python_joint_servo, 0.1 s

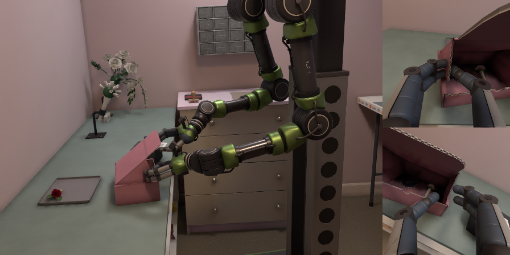R joints -14 -28 115 46 -41 26, 471 -93 134, 95 8 -29, 20 -88 42, 25, tips 0 -22 145, 12 21 146, -12 20 146. L joints -2 -18 97 84 -48 6, 529 110 103, 95 -16 -27, -16 -99 0, 0, tips 0 10 144, 12 -5 143, -12 -6 146. Torso joints 653. Base. Camera 552 1369 614, -14 -95 -27, -99 15 -5
right.servo_j([-0.244, -0.487, 2.003, 0.795, -0.707, 0.450])
right.gripper.move(0.025)
right.move_thumb(0.000, -0.022, 0.145)
right.move_index(0.012, 0.021, 0.146)
right.move_middle(-0.012, 0.020, 0.146)
left.servo_j([-0.026, -0.315, 1.691, 1.465, -0.835, 0.105])
left.gripper.move(0.000)
left.move_thumb(0.000, 0.010, 0.144)
left.move_index(0.012, -0.005, 0.143)
left.move_middle(-0.012, -0.006, 0.146)
torso.move(0.653)
base.move(0.000, 0.000, 0.000)

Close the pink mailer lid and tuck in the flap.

right.servo_j([-0.414, -0.500, 2.095, 0.397, -0.761, 0.721])
right.gripper.move(0.024)
right.move_thumb(0.000, -0.020, 0.145)
right.move_index(0.012, 0.019, 0.146)
right.move_middle(-0.012, 0.018, 0.147)
left.servo_j([-0.026, -0.314, 1.690, 1.459, -0.837, 0.108])
left.move_thumb(0.000, 0.001, 0.140)
left.move_index(0.012, 0.008, 0.137)
left.move_middle(-0.012, -0.004, 0.145)
